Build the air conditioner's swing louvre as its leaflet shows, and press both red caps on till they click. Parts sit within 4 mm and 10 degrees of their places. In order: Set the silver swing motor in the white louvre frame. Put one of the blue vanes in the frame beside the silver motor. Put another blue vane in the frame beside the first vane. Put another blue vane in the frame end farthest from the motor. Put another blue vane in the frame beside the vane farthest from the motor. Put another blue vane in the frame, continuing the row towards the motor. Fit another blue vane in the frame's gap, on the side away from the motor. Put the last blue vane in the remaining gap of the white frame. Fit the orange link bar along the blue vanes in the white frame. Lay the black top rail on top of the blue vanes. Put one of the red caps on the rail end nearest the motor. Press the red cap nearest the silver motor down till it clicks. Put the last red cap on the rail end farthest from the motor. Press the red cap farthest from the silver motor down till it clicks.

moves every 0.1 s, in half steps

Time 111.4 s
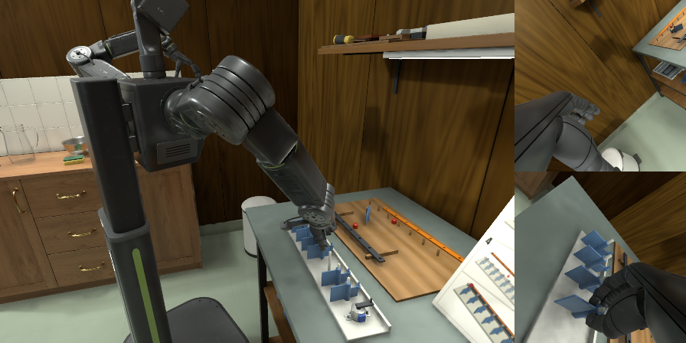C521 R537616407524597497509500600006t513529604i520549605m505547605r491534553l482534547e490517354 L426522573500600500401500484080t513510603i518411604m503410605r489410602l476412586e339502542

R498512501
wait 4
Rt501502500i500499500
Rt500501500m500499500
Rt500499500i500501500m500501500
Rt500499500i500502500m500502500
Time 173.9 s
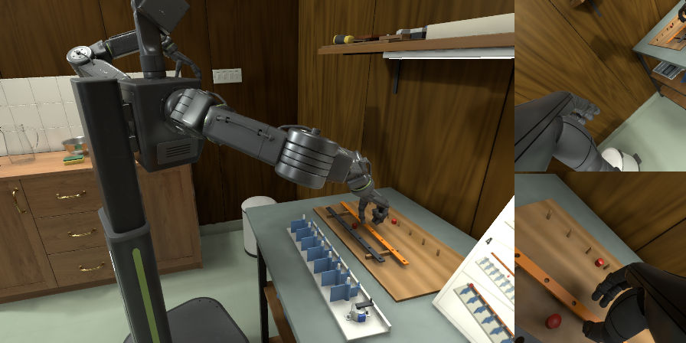C521 R578618437494600497598506520026t513520604i520558605m505559605r492533556l482533550e519546374 L426522573500600499401500484080t513510603i518411604m503410605r489410602l476412586e339502542

R495498498505500487500
hold
hold
hold
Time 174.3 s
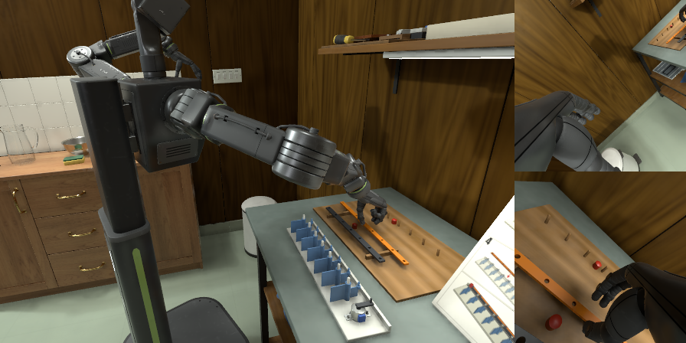C521 R578618437500600499598500520026t513520604i520558605m505559605r492533556l482533550e518545373 L426522573500600499401500484080t513510603i518411604m503410605r489410602l476412586e339502542

hold
R499508498502500499500
R498516501
R498522501
R498522501
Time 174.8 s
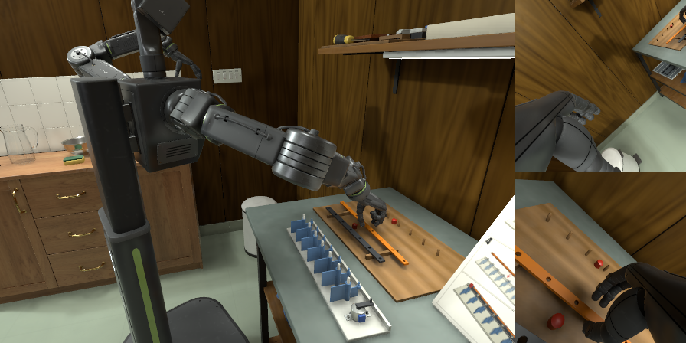C521 R578620437500600500598500520026t513520604i520558605m505559605r492533556l482533550e518546373 L426522573500600499401500484080t513510603i518411604m503410605r489410602l476412586e339502542

R497518499
R497512499
hold
hold
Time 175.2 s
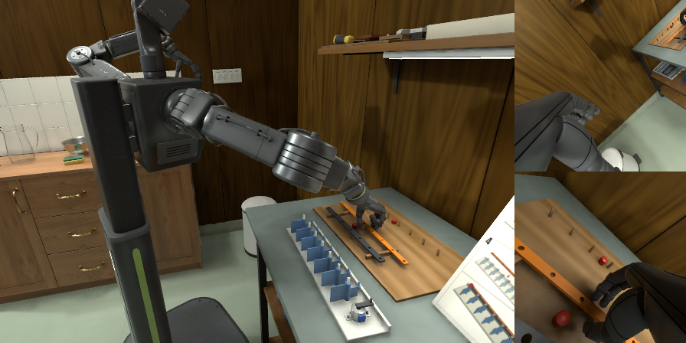C521 R578623437500600500598500520026t513520604i520558605m505559605r492533556l482533550e518547374 L426522573500600499401500484080t513510603i518411604m503410605r489410602l476412586e339502542

hold
Rt500502500i500498500m500498500
Rt500504500i500496500m500496500
Ri500496500m500496500
Rt500503500i500496500m500495500
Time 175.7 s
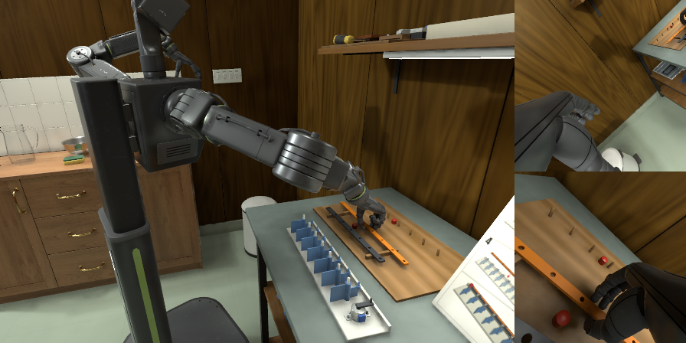C521 R578623437500600500598500520019t513524604i520555605m505555605r492533556l482533550e518547374 L426522573500600499401500484080t513510603i518411604m503410605r489410602l476412586e339502542

Rt500503500i500496500m500495500
Ri500496500m500495500
Rt500503500i500496500m500495500
Rt500503500i500496500m500495500
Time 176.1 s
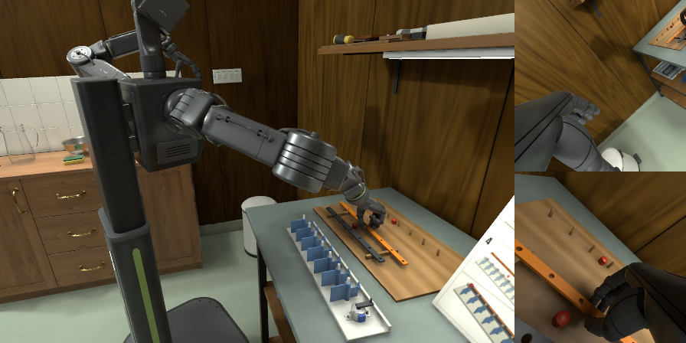C521 R578623437500600500598500520012t513526604i520550605m505550605r492533556l482533550e518547374 L426522573500600499401500484080t513510603i518411604m503410605r489410602l476412586e339502542

Rt500499500i500495500m501500500
Ri500495500
Rt500505499i499499499m500497499r500500499
Rt500507499r500500498l500500498
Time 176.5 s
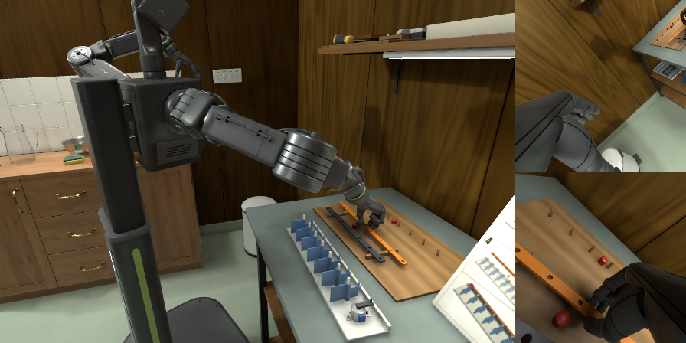C521 R578623437500600500598500520011t513524604i520547606m506549605r492533556l482533550e518547374 L426522573500600499401500484080t513510603i518411604m503410605r489410602l476412586e339502542

Rr500500497
R499492498l500500498
R499482498i500498500r500500498l500501498
R499466498r500501498
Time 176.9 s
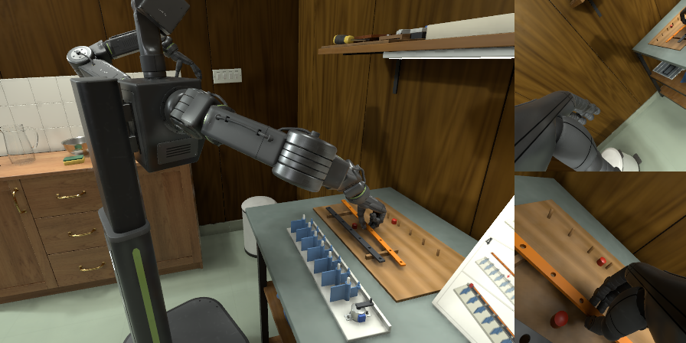C521 R578621437500600500598500520010t513526605i520549605m505549606r492533552l482534547e518547374 L426522573500600499401500484080t513510603i518411604m503410605r489410602l476412586e339502542

R498452501
R498442501
R497438499
R499444498
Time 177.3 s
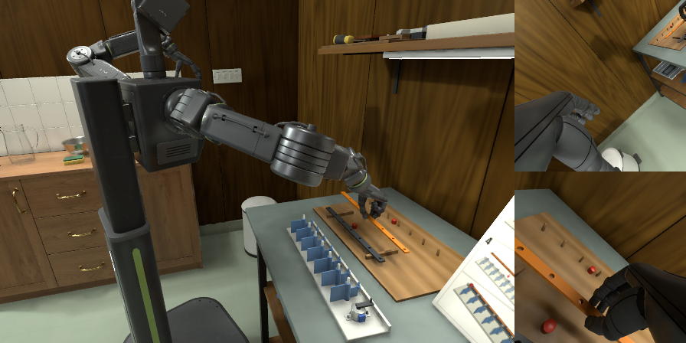C521 R578612437501600500598499520010t513526605i520549606m505549606r492534551l482534546e517543372 L426522573500600499401500484080t513510603i518411604m503410605r489410602l476412586e339502542

R497458499501500502500
R500474500
hold
hold
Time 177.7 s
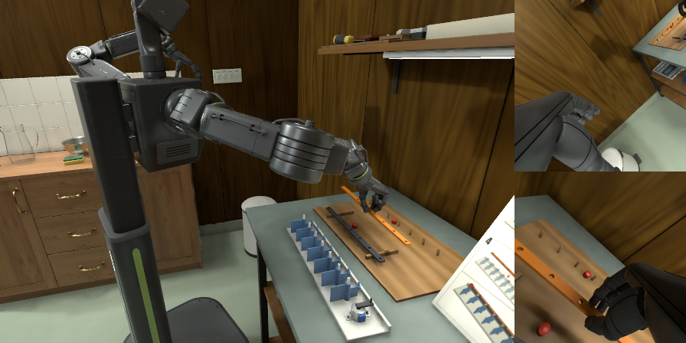C521 R578608437500600500598500520010t513526605i520549606m505549606r492534551l482534546e516542371 L426522573500600499401500484080t513510603i518411604m503410605r489410602l476412586e339502542

R497498499m500496498
hold
hold
hold
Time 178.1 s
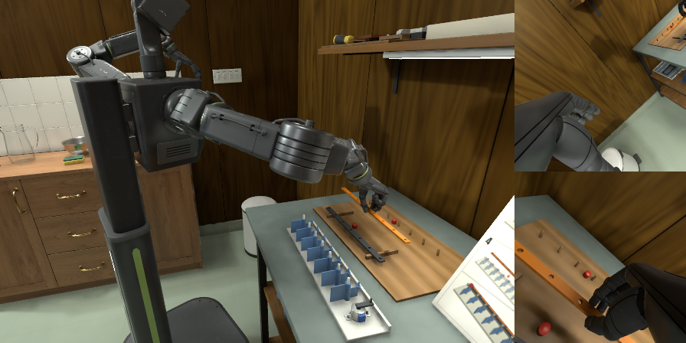C521 R578608437500600500598500520010t513526605i520549606m506548605r492534551l482534546e516541371 L426522573500600499401500484080t513510603i518411604m503410605r489410602l476412586e339502542

R487494486
R470492470
R448492447
R430494427500498500500
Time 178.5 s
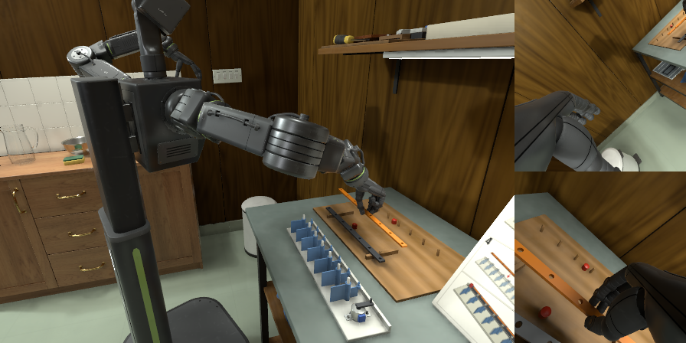C521 R572607432500600500598500520010t513526605i520549606m506548605r492534551l482534546e513538367 L426522573500600499401500484080t513510603i518411604m503410605r489410602l476412586e339502542

R412496409
R402498398e411414441
R398500394500498500500e404416448
R400504397
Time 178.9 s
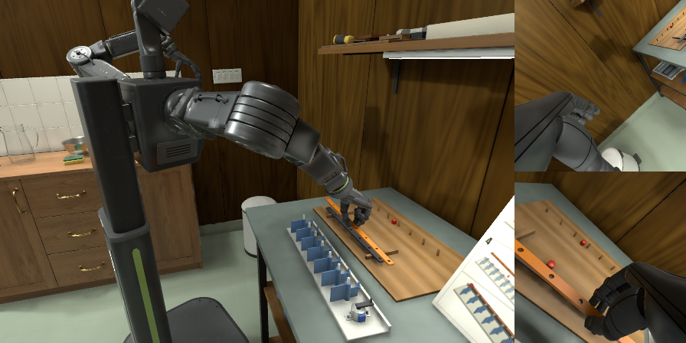C521 R557607415501600500598499521010t513526605i520549606m506548605r492534551l482534546e500525358 L426522573500600499401500484080t513510603i518411604m503410605r489410602l476412586e339502542

R410516410501498502500
R427528426
R452536450
R473538471
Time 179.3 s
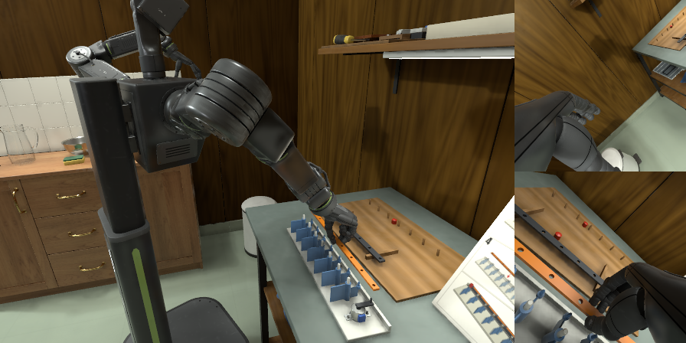C521 R546612404501600501598499522010t513526605i520549606m506548605r492534551l482534546e489518354 L426522573500600499401500484080t513510603i518411604m503410605r489410602l476412586e339502542

R488528488
hold
hold
hold
hold
